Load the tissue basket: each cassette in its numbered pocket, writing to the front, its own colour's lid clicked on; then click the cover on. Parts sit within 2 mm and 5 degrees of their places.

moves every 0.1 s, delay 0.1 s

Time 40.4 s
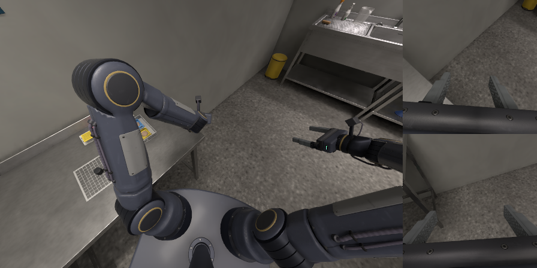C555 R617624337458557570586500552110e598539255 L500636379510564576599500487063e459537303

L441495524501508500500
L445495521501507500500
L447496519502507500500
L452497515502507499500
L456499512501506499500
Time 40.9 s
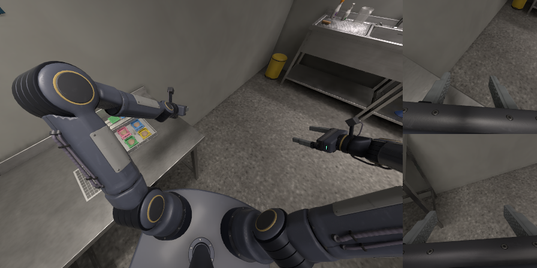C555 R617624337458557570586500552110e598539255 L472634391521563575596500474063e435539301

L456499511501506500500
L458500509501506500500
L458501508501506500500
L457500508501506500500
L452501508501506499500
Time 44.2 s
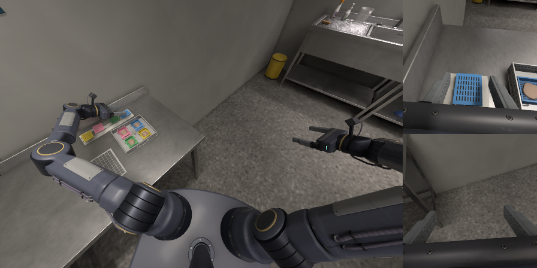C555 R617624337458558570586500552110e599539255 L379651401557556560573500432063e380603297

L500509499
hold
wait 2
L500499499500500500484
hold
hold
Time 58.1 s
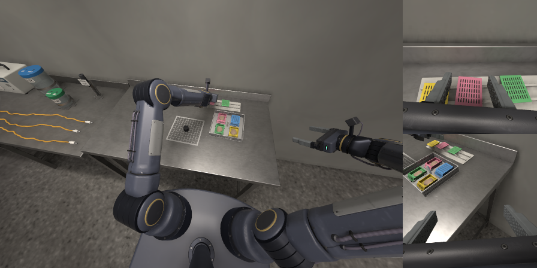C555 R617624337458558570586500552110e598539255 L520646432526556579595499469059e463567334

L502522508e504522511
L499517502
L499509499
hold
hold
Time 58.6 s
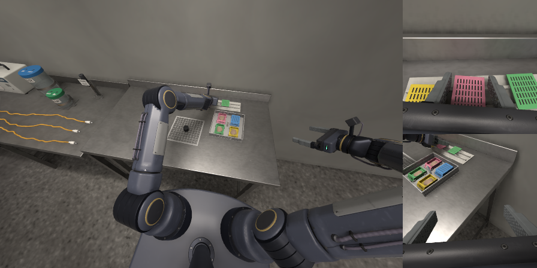C555 R617624337458558570586500552110e598539254 L521655435526556579595500469059e466577338

hold
L499499499500500500488
hold
hold
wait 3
L499491499
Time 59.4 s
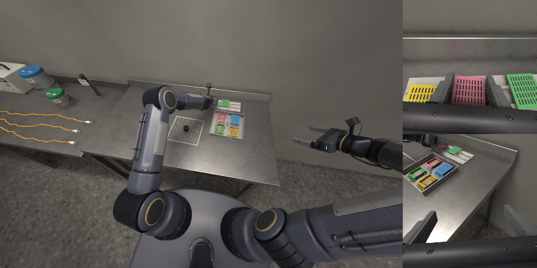C555 R617624337458557570586500552110e598539254 L521655435526556579595500469051e466577338

L499477499500500500494
L501462493
L503453480500499500500
L506458464500498500500
L510471448500498500500
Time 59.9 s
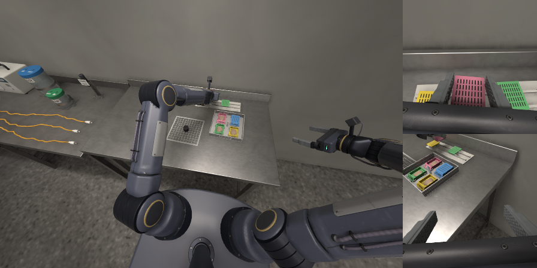C555 R617624337458557570586500552110e598539254 L522642432526556579595500469051e467566332

L513487438500497500500
L513498436500497500500
L513506436500497500500
L513513438500497500500
L511516447
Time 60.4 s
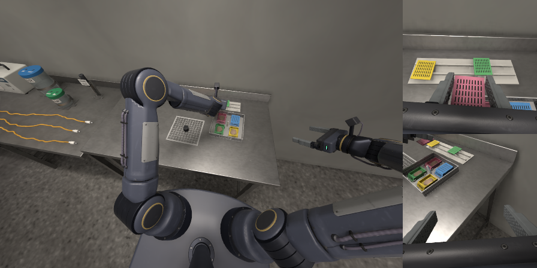C555 R617624337458557570586500552110e598539255 L529635399522555580597500474051e467551320

L509516458499499500500
L505511473499499500500
L501505488
hold
hold
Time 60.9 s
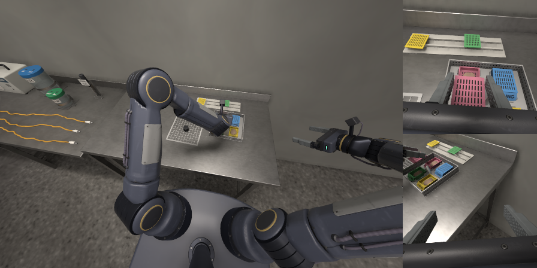C555 R617624337458557570586500552110e598539255 L532641384520556580597500476051e470551320

hold
L502504511501500500490
L505510523
L507514530e512518514
L507514530501500499500e512519514
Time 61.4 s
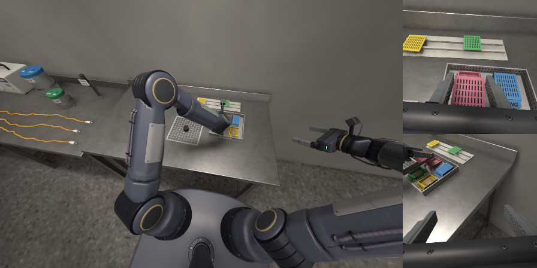C555 R617624337458558570586500552110e598539255 L534645392520556581597500476051e473556323

L505516521
L502517511
L500514503
L499511500
L499510499
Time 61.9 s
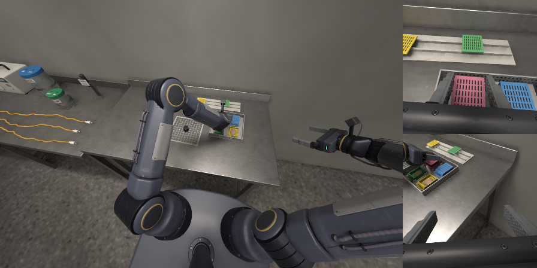C555 R617624337458558570586500552110e598539255 L536653398520555581597500476051e476562328

L499509499
L499510499
L499513499
L499513499
L499512499
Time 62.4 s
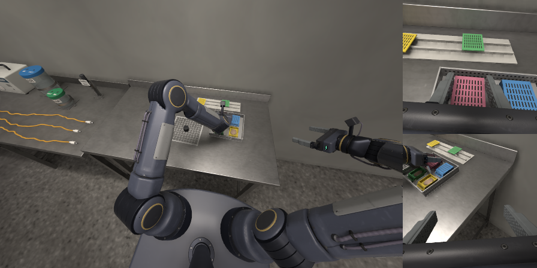C555 R617624338458557570586500552110e599539256 L536654399520552583597500476051e477565331

L499506499
L499500499
L499499499
hold
hold
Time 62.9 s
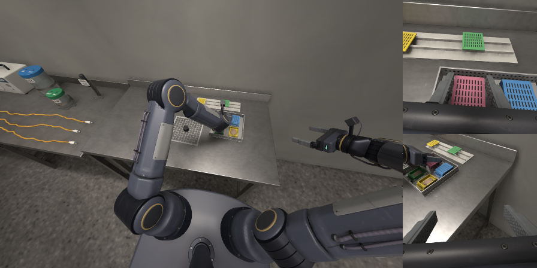C555 R617624337458557570586500552110e598539255 L536654398520555581597500476051e476564329

hold
L500499499500500500512
hold
hold
hold
hold
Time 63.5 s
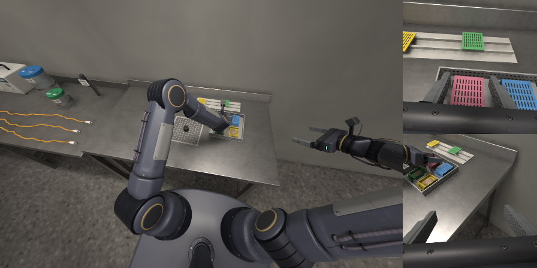C555 R617624337458557570586500552110e598539255 L536654398520555581597500476063e476564329

hold
L498486499
L497472500
L494458503
L487454507
L472463517
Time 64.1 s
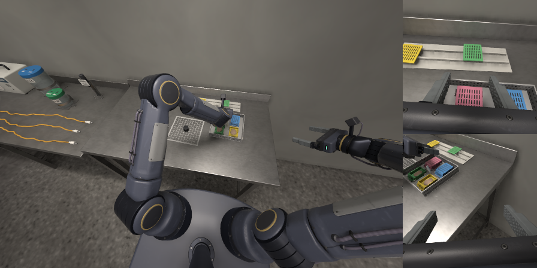C555 R617624337458557570586500552110e598539255 L535642399520555581597500476063e473558325

L458480526499500500500
L449496532
L450505531
L454513529
L457517527500501500500
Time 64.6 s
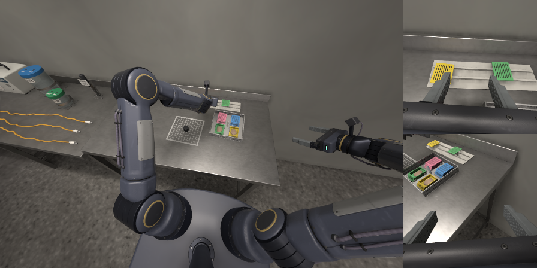C555 R617624337458557570586500552110e598539255 L513636413520556581597500476063e459553323

L466518521
L476514514
L487507507
hold
hold
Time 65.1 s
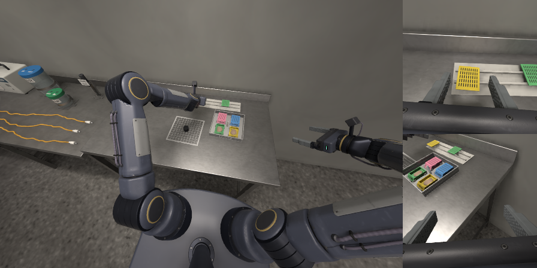C555 R617624337458558570586500552110e598539255 L500643422521556580597500475063e450559328

hold
hold
L503505512
L506511524
L506520526500501500500
L504523518
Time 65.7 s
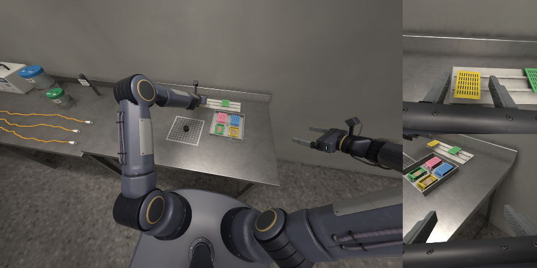C555 R617624337458558570586500552110e598539255 L502647428521556580597500475063e453563331

L501522508
L500518502e502515508
L499509499e502507504
Le501503501
hold
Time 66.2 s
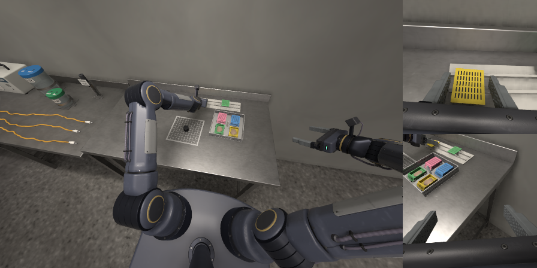C555 R617624337458557570586500552110e598539254 L503656431521556580597500474063e454572336

hold
L500499500500500500484
hold
L499499499
hold
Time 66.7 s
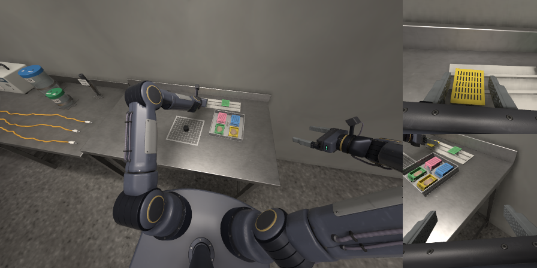C555 R617624337458558570586500552110e598539254 L503655432521556580597500474051e454572336

L499499499
hold
L500497499500500500494
L499485499
L500471497
L506460488
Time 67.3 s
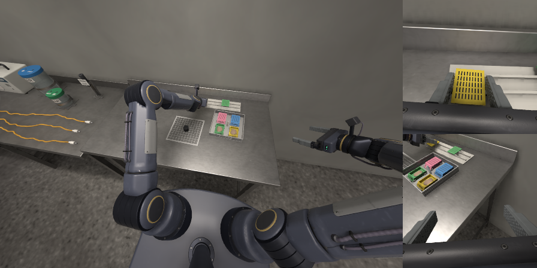C555 R617624337458558570586500552110e598539254 L503653431521556580597500474051e455570335

L513457476
L520466462
L525478451
L529488445500499500500
L530493443
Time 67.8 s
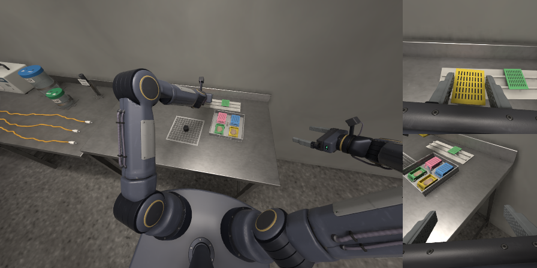C555 R617624337458557570586500552110e598539255 L511636417521556580597500474051e459553323

L530497445
L531498443
L530501444
L529503444500499500500
L530506444e528496489
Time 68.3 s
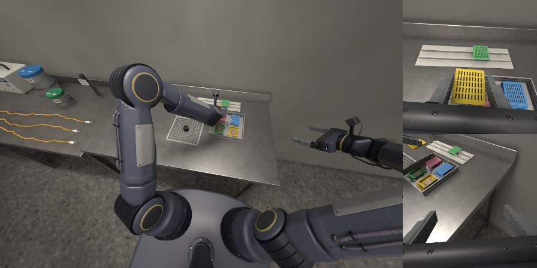C555 R617624337458557570586500552110e598539255 L527634388521556580597500475051e465546315

L530508445e532498489
L528511447
L526513450
L521511459
L515508470
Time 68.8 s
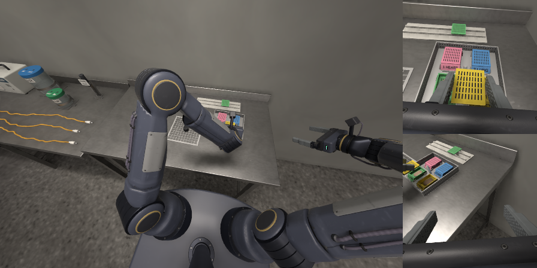C555 R617624337458558570586500552110e598539255 L543640358520556580597500476051e483546309

L508504484
L502501494
hold
hold
L502505511500499500490
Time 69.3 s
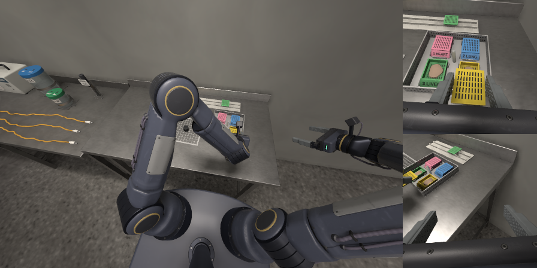C555 R617624337458558570586500552110e598539255 L546641352520556580597500476051e486547308

L504511523
L506515531
L506515531
L504516522
L502517511
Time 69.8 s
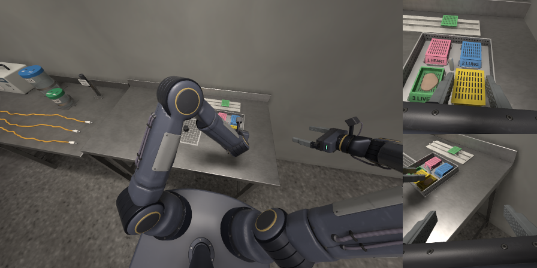C555 R617624337458558570586500552110e598539255 L549647364519556580597500477051e489553314

L500515503
L499511500
L499509499
L499509499
L499511499
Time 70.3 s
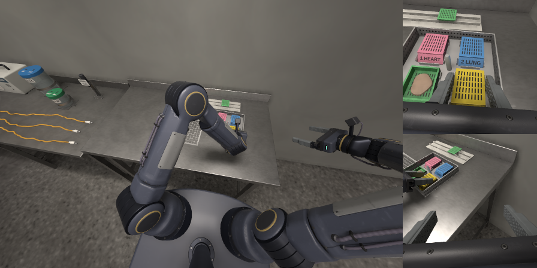C555 R617624337458557570586500552110e598539255 L550654367519555581597500477051e492559318

L499514499
hold
L499512499
L499507499
L499501499
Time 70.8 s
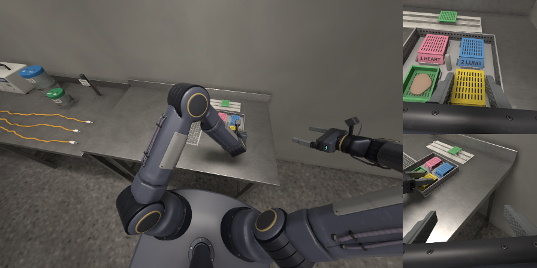C555 R617624338458557570586500552110e598539256 L550655368519553582597500477051e493560319

L499500499
hold
hold
hold
L499499498499500500512
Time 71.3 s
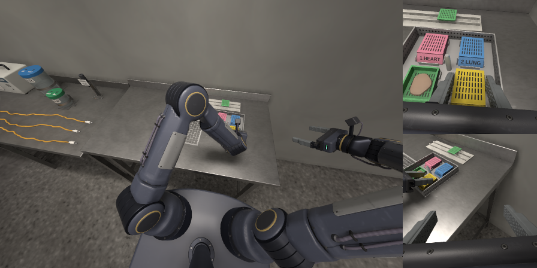C555 R617624337458557570586500552110e598539255 L550654367519556581597500477051e492559318

hold
hold
hold
hold
hold
L499485500
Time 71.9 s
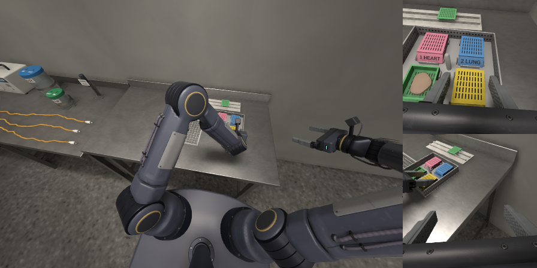C555 R617624337458557570586500552110e598539255 L550654367519556580597500477063e492558318

L498468502
L497455510
L496453522500499500500
L493463542
L490482556500498500500
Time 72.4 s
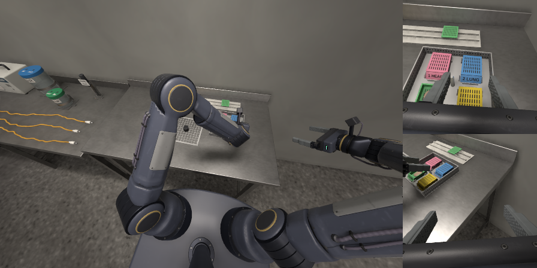C555 R617624337458557570586500552110e598539255 L549638372519556581597500477063e483550314

L488497565
L489506564501498500500
L489513561501498500500
L490518556500498500500
L492519544
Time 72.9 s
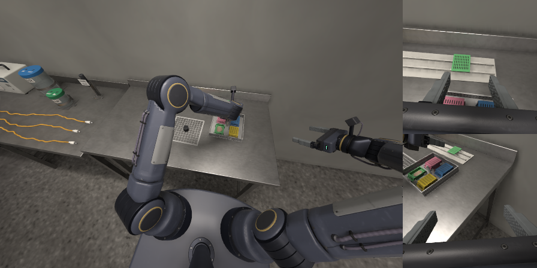C555 R617624337458557570586500552110e598539255 L544636403516556581598500481063e480558323

L493517532501499500500
L496510516
L498503505
hold
hold
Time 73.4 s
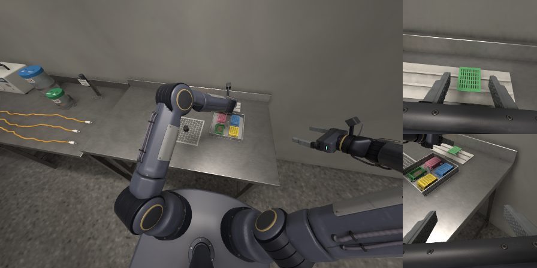C555 R617624337458557570586500552110e598539254 L542643418514556582598501482063e481567330

L502506511
L505513523499500499500
L504520523
L503523516
L501521507
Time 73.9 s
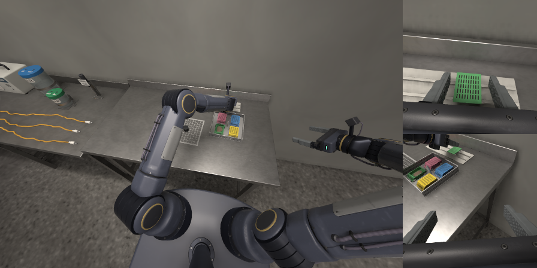C555 R617624337458558570586500552110e598539254 L544651426515557581598500483063e484578334

L499517502
L499509499
hold
hold
hold
L499498499501500500484
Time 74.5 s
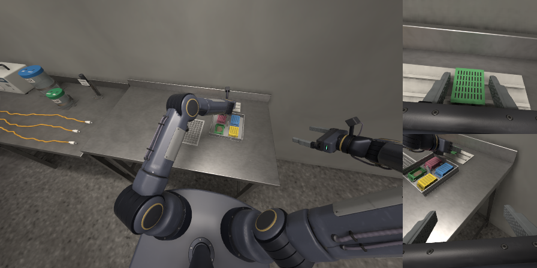C555 R617624337458557570586500552110e598539254 L544656427515557581598500482063e485581335

L498497499
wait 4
L499499499500500500494
hold
hold
L499486499
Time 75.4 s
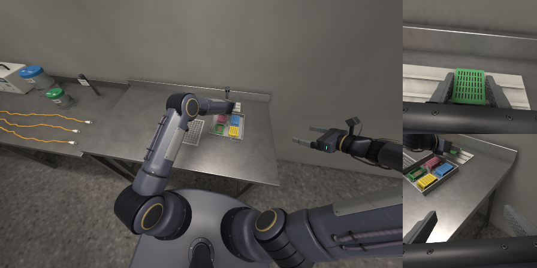C555 R617624337458557570586500552110e598539254 L544655427514556582598500483051e485581335

L498472498e497484494
L497459490
L494457478
L489463462500501500500
L486475449
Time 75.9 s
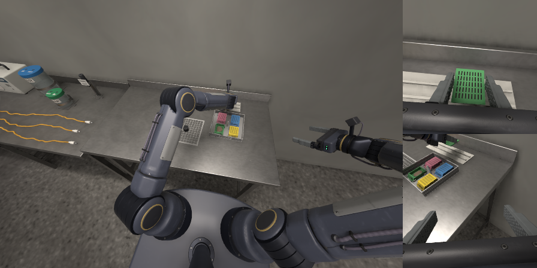C555 R617624337458557570586500552110e598539254 L542639421515556582598500482051e480565328

L484488443500501500500
L484494440500501500500
L483499439500501500500
L484501441499502500500
L484505442
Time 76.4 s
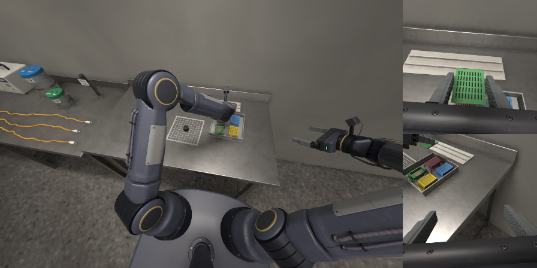C555 R617624337458557570586500552110e598539255 L536634394517555582598500480051e473550318

L484509442500501500500
L485513444500501500500
L486515447500501500500
L489513458500501500500
L492510470
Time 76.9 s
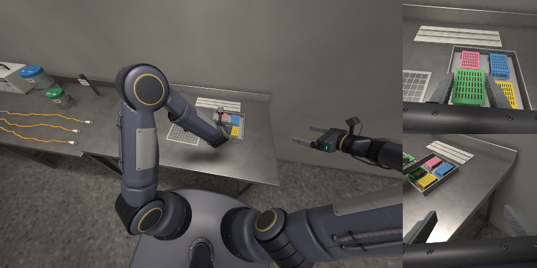C555 R617624337458557570586500552110e598539255 L528638365519556581597500477051e469544312

L495506483
hold
hold
hold
L501505511500501500490
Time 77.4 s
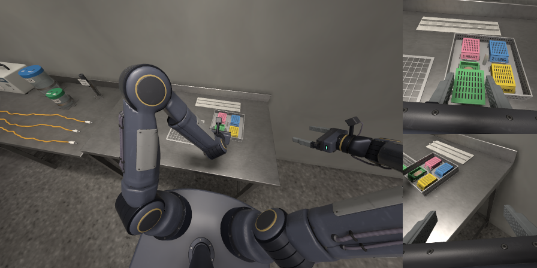C555 R617624337458557570586500552110e598539255 L526641357520556581597500477051e471544311

L504510523
L506514531
L507515531
L505516521
L502516510
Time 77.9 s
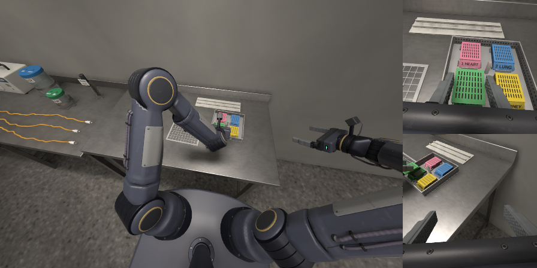C555 R617624337458558570586500552110e598539255 L529648370520556581597500476051e474551319

L499514502
L499511500
L499509500
L499509499
L499511499
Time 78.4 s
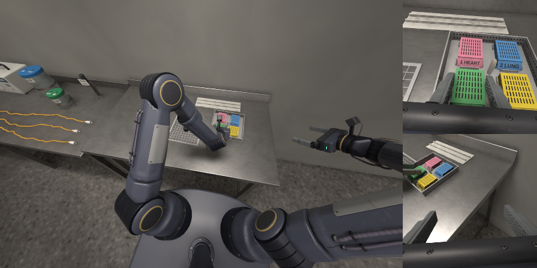C555 R617624337458557570586500552110e598539255 L530654372520555581597500476051e476555322

L499514499
L499514499
L499512499
L499507499
L499501499
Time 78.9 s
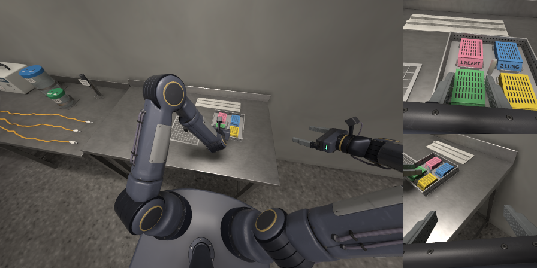C555 R617624338458557570586500552110e598539256 L530654373520553583597500476051e477557324

L499500499
hold
hold
hold
L499499499499500500512
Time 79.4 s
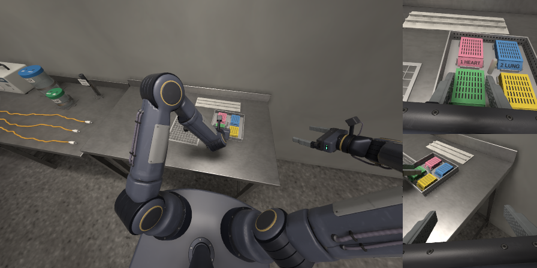C555 R617624337458557570586500552110e598539255 L530654372520555581597500476051e476555322

hold
hold
hold
hold
hold
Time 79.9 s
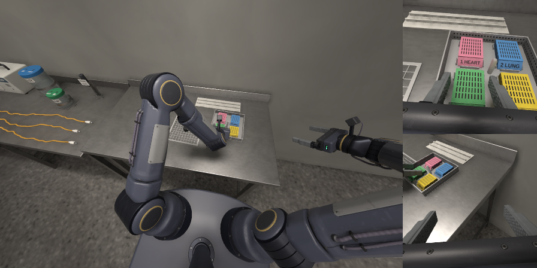C555 R617624337458557570586500552110e598539255 L530654372520556580597500476063e476555322

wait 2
L499486499500500500485
L498471500500501500500
L493457505500504500500e475471476
L485453512500508500500
L472465520499516499500
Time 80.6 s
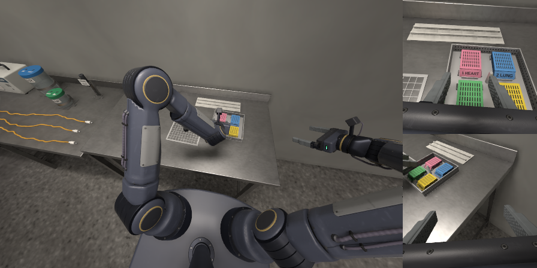C555 R617624337458557570586500552110e598539255 L527639374524556579596500470048e465545313

L460483523499522500500
L456497515499522501500
L461503503499518500500
L463506497499516500500
L465507494499515500500
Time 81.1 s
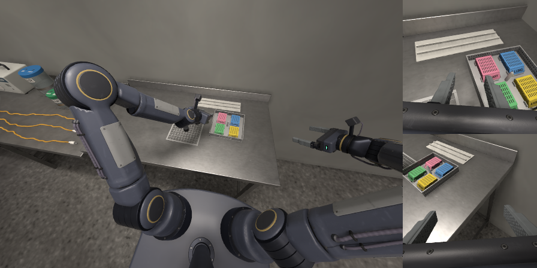C555 R617624337458557570586500552110e598539255 L509635380548558566581499442048e440544311

L464509491499514500500
L465511488500513500500
L463513484500513500500
L461515481500513500500
L461515479500512500500
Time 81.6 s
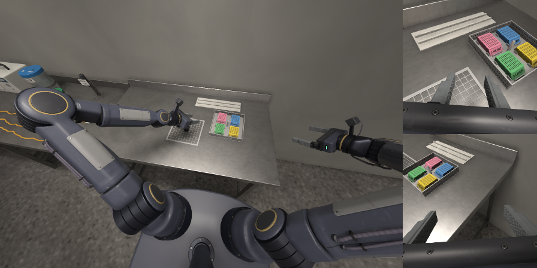C555 R617624337458557570586500552110e598539255 L491641374562559552564499423048e409557306

L467513481500510500500
L475510485500508500500
L486505492
hold
hold
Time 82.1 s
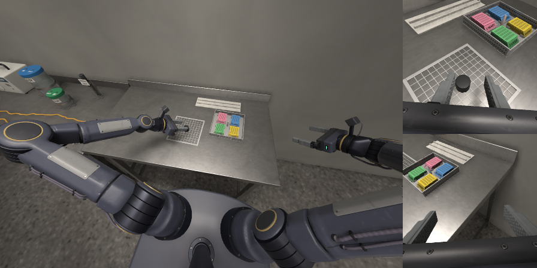C555 R617624337458558570586500552110e599539255 L478646367569559543553500415048e389573295

hold
hold
L501501500
L504506507
L508513515
L507521513500501500500
